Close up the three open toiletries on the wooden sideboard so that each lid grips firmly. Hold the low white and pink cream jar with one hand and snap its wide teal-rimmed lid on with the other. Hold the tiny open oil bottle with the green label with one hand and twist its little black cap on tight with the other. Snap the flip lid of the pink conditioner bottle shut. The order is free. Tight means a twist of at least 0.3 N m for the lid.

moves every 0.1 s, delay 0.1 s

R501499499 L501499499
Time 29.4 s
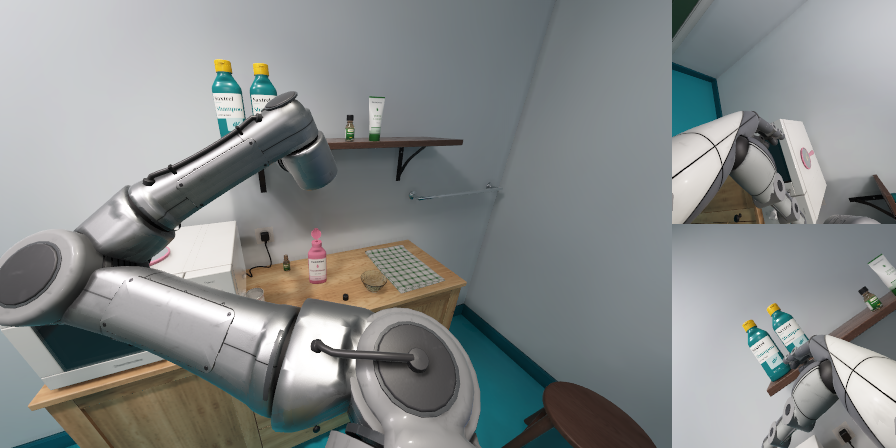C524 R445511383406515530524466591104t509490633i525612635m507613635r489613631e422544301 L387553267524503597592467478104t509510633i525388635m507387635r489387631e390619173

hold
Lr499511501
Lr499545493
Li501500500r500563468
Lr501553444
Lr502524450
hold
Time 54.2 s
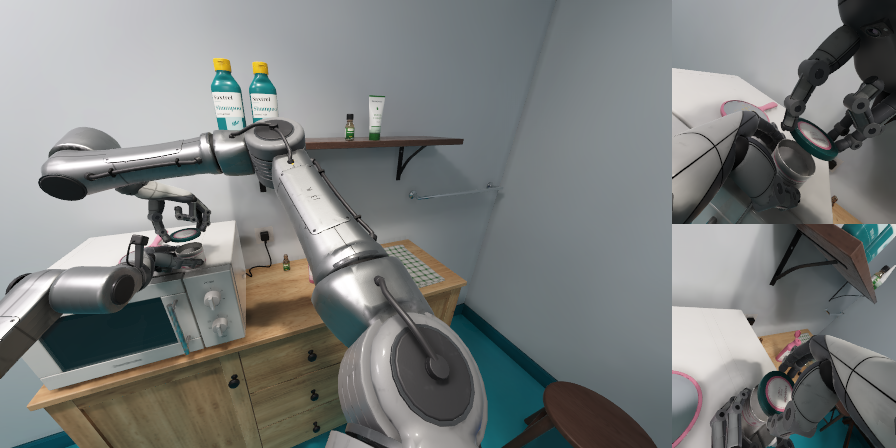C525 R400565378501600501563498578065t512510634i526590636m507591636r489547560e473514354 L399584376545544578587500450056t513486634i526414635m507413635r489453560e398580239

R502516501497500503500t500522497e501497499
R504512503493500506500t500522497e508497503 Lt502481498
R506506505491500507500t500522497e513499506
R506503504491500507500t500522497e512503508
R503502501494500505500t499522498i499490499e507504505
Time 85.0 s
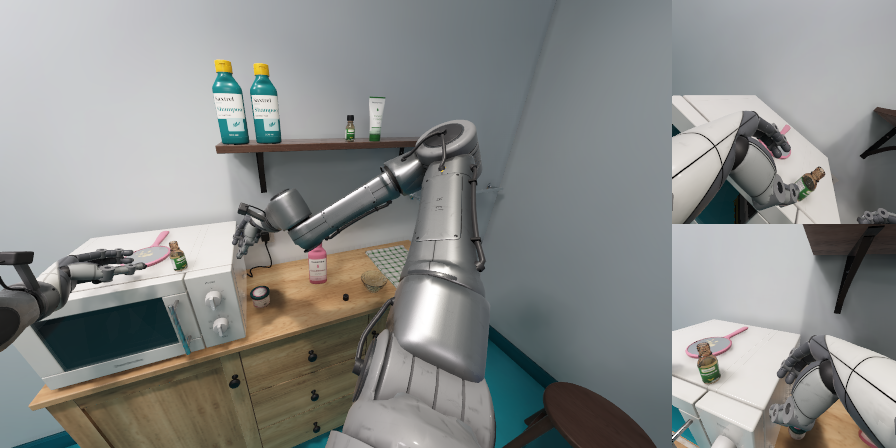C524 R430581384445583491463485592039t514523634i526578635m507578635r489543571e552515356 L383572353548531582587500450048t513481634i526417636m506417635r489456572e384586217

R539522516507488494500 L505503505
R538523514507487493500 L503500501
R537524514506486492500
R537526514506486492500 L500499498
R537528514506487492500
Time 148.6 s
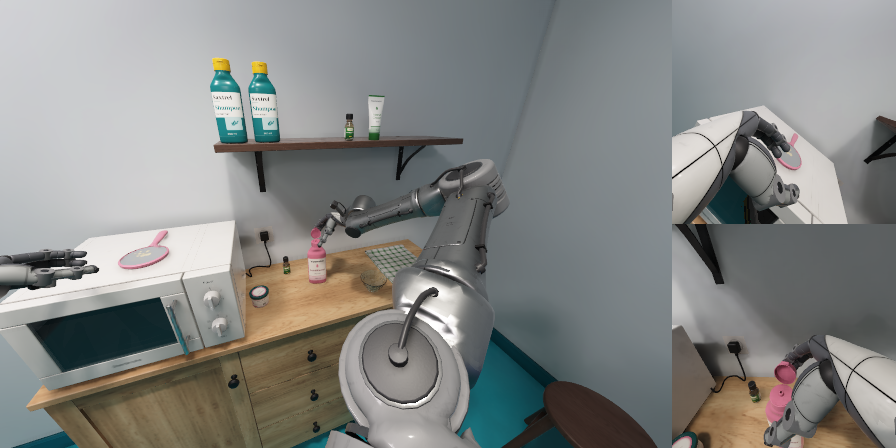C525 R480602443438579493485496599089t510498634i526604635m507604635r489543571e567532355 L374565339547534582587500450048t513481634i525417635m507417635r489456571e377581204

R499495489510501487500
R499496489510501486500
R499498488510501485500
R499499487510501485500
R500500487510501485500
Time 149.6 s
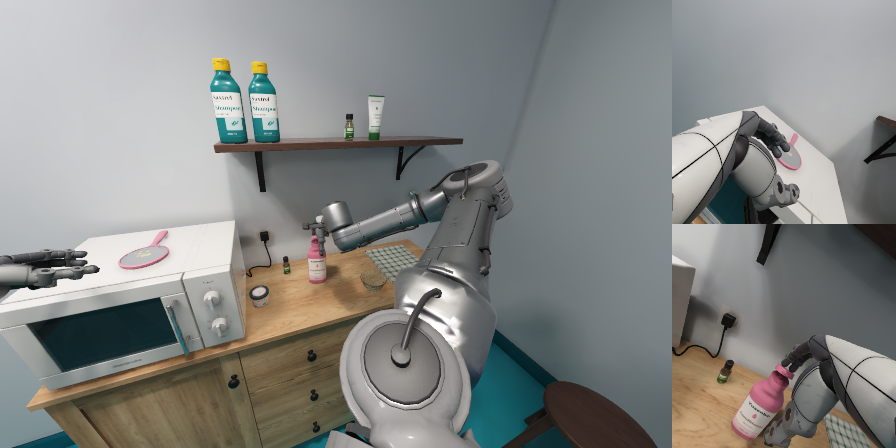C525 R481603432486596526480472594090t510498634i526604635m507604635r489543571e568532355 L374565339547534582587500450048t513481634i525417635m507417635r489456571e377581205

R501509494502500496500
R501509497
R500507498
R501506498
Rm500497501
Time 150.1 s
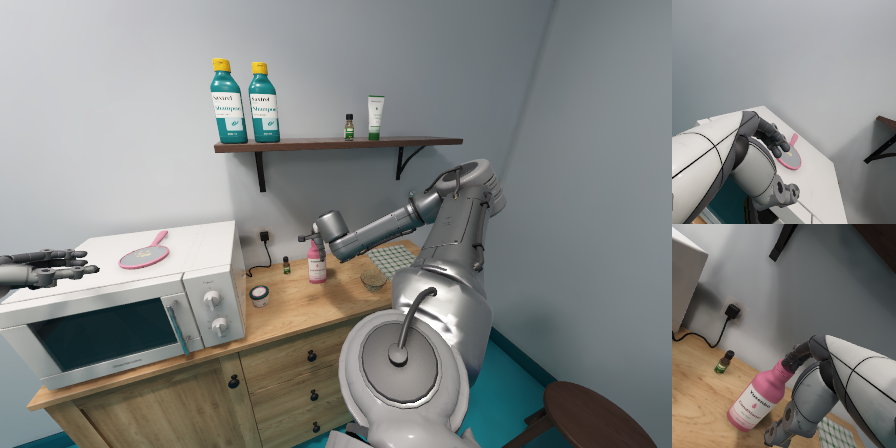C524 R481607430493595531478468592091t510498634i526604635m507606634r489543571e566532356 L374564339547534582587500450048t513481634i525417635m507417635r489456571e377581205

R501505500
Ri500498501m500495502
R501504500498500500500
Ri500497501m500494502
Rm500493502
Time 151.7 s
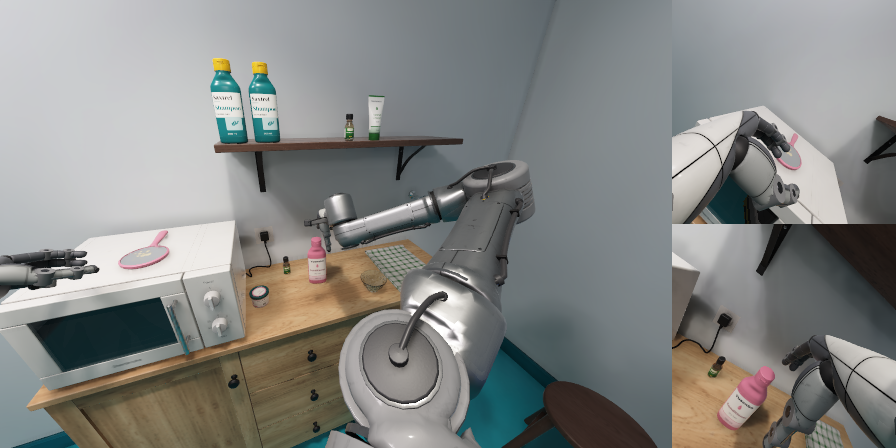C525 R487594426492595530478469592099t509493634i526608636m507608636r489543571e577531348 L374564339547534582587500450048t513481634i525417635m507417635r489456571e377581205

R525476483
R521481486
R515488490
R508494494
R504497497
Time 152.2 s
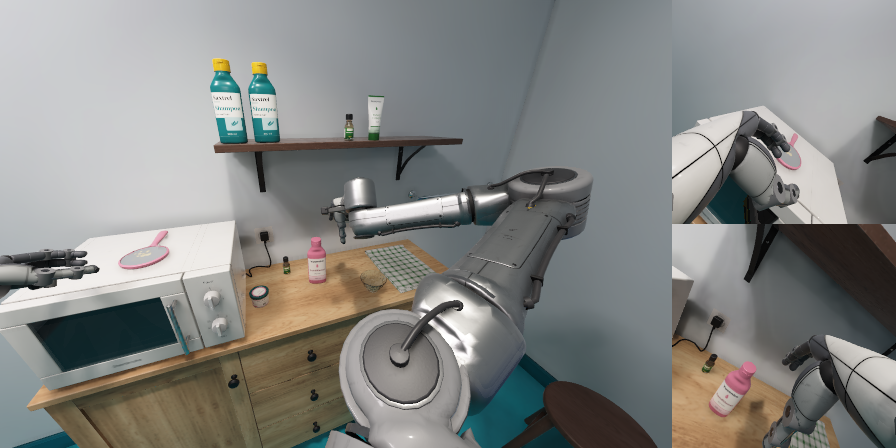C524 R499581419492595530478469592099t509493634i526608636m507608636r489543571e587531336 L374564339547534582587500450048t513481634i525417635m507417635r489456571e377581205

hold
hold
hold
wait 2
R500500499
hold
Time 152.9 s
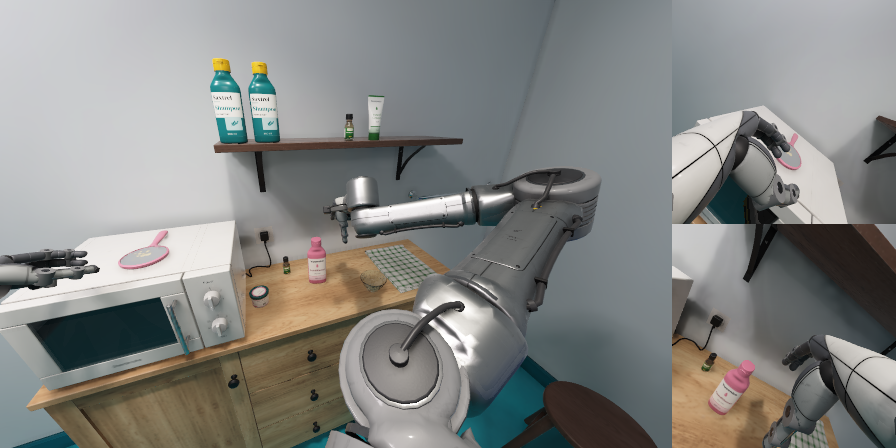C524 R500581418493595530478469593099t509493634i526608636m507608636r489543571e588531335 L374565339547534582587500450048t513481634i525417635m507417635r489456571e377581205

hold
hold
hold
hold
hold
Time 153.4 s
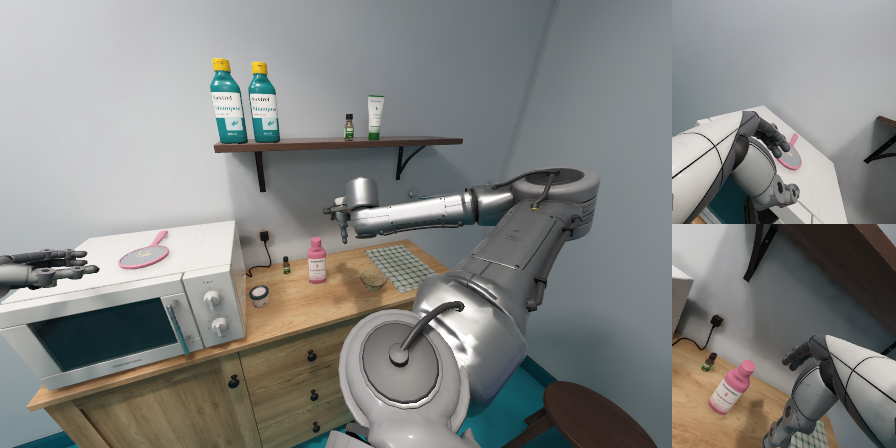C524 R500581418493595530478469593099t509493634i526608636m507608636r489543571e588531335 L374565339547534582587500450048t513481634i525417635m507417635r489456571e377581205

hold
hold
hold
hold
hold
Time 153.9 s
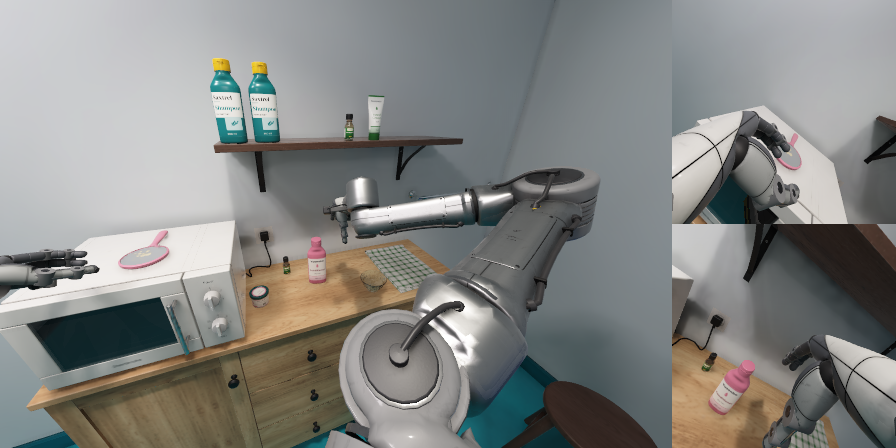C525 R500581418493595530478469593099t509493634i526608636m507608636r489543571e588531335 L374565339547534582587500450048t513481634i525417635m507417635r489456571e377581205

done
